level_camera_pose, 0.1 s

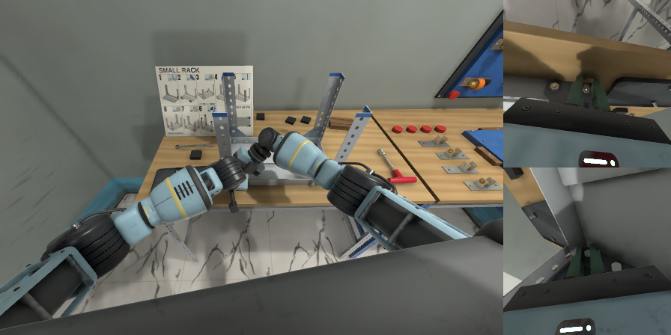R -74 553 432, -68 69 -24, 71 70 0, 12. L -79 559 396, -10 90 43, -99 -11 0, 18. Base. Head -10 49. Camera 577, 0 75 66, 100 0 0
R481638358432569476571570500012 L480640349490590543401489500018 B500500500 E500500

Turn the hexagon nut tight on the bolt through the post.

R481638358432569476571570500000 L480639349530585544406533500027 E499500
